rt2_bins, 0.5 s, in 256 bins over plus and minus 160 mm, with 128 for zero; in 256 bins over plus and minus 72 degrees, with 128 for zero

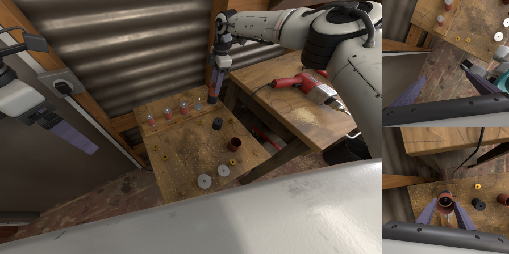R 629 -239 872, 0 0 -100, -100 3 0, 54. L 370 250 989, 0 0 -100, -64 -77 0, 128. Base. Head -12 55. Camera 141 -15 1275, 56 -12 -82, -21 -98 0

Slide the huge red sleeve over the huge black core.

0 128 128 119 128 129 153 152 128 128 128 128 128 128 0 128 128 128 128 128
